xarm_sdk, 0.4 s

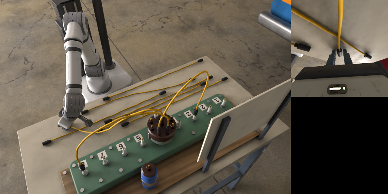R 403 -300 15, -36 -26 -90, 59 -81 0, 24. Base. Camera 1095 -310 867, -55 36 -76, 57 82 -3
arm.set_servo_cartesian([403.5, -299.9, 15.2, -180.0, 26.2, 36.0])
arm.set_gripper_position(184)
base.move(0.0, 0.0, 0.0)

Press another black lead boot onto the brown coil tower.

arm.set_servo_cartesian([403.1, -299.9, 15.0, -179.8, 26.2, 36.0])
arm.set_gripper_position(0)
base.move(0.1, 0.0, 0.0)
